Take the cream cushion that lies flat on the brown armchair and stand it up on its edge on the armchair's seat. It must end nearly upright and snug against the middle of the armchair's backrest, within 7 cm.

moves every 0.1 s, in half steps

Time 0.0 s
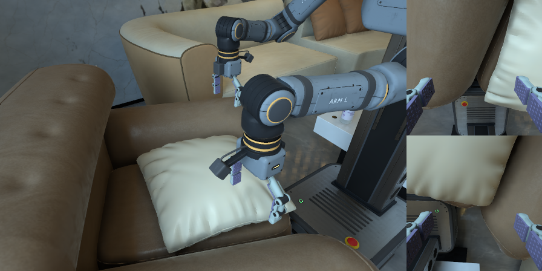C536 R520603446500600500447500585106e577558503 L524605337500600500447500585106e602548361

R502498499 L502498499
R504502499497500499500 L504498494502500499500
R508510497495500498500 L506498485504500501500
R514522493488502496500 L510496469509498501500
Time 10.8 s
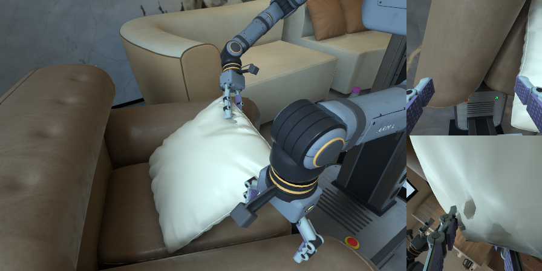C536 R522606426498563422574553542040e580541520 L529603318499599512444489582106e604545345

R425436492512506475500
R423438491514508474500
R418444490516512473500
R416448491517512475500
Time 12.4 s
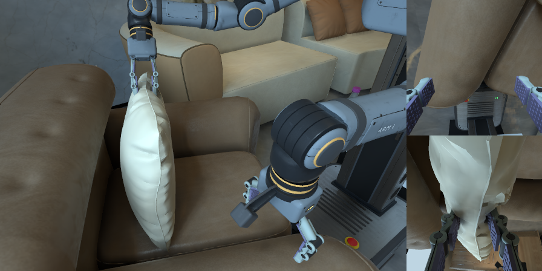C536 R457580415501583445598509516036e537535460 L529602318499599512444489582106e604545346

R420504489517520530490
R433502491514516529490
R454504495510512524490
R470502498508508518490
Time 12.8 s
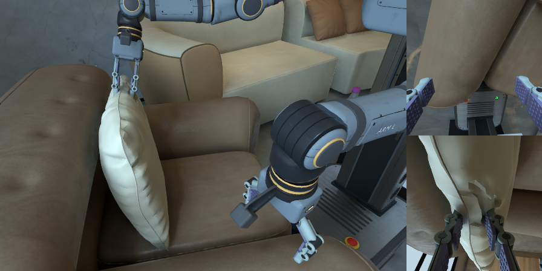C536 R444579413483587453597523507028e534528454 L529603317499599512444489582106e604545346

R485504501506506511490
R494504502503504508490
R501504502501502504490
R503506503501500502490
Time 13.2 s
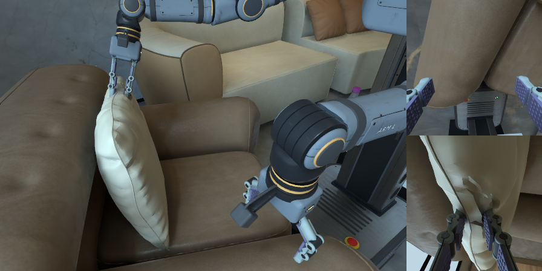C536 R441579413478587455596527505024e534528453 L529603318499599512444489582106e604545346

R503504503501500502490
R504506501501500502540
R503506503501500502540
R503506503501500502540
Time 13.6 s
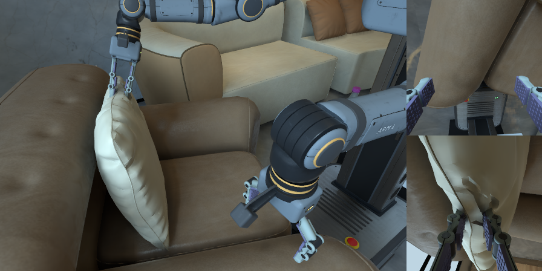C536 R441579413478587455596527505027e534528453 L529603318499599512444489582106e604545346

R503504503501500502540
R505504502501500502540
R505504502501500502540
R505506502502500499537
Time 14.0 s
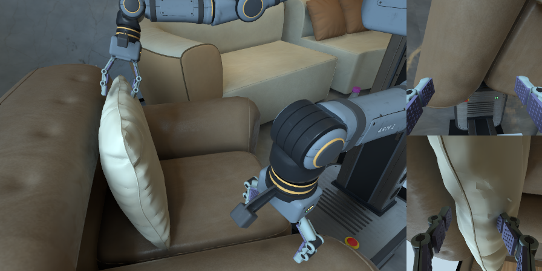C536 R441579413478586455596527505071e535529453 L529603317499599512444489582106e604545346

hold
R505504502
hold
R505498502
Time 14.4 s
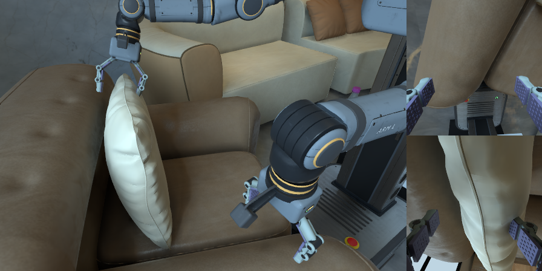C536 R441580413478587456596526505095e534527453 L529603317499599512444489582106e604545346

R506488504
R506476506499498503500
R510456511498498501500
R514440516497498499500
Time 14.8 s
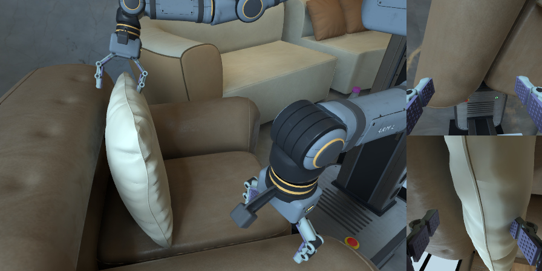C536 R441576414478587455596527506095e535529454 L529603317499599512444489582106e604545346

R524422519498496494500
R537414521497492492500
R554416522500488487500
R567428521501486485500
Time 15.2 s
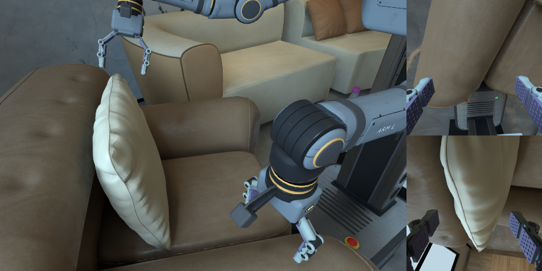C536 R446564418482587454597524508095e535531459 L529603318499599512444489582106e604545346

R572442518502484482500
R572458513502484482500
R558470510503488484500
R545482508502490489500
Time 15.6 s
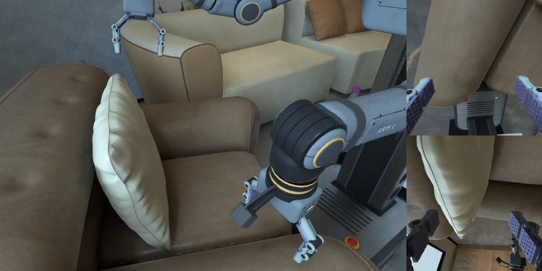C536 R459554421496589454597514518095e536533463 L529603318499599512444489582106e604545345

R527490504502494493500
hold
hold
hold
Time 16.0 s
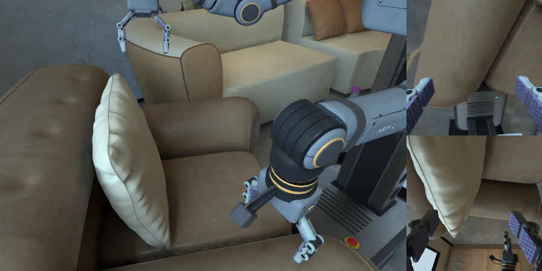C536 R462553421499589455597511520095e536533464 L529603318499599512444489582106e604545345

hold
R504496499
R504494499
hold
hold
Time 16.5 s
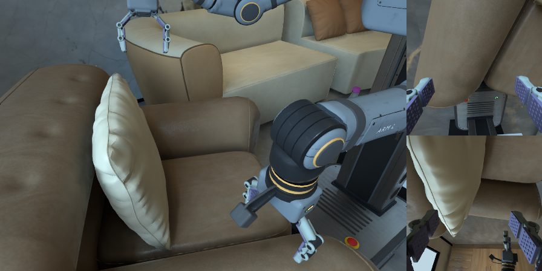C536 R462553421500589455597511520095e536533464 L529603318499599512444489582106e604545345

hold
hold
hold
hold
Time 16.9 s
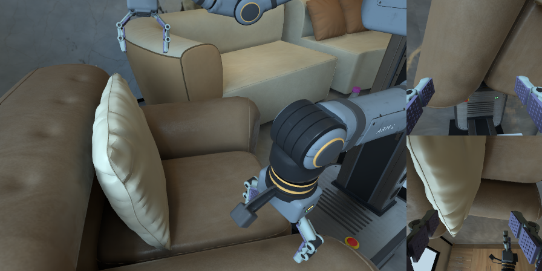C536 R462553421500589455597511520095e536533464 L529603318499599512444489582106e604545346

hold
hold
hold
hold
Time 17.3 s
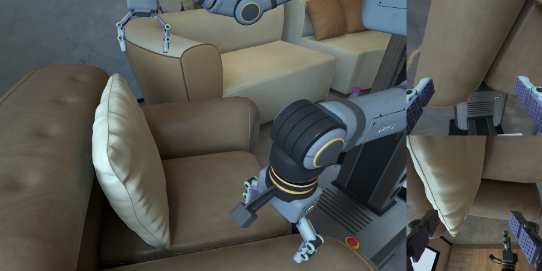C536 R462553421500589455597511520095e536533464 L529603318499599512444489582106e604545346

done
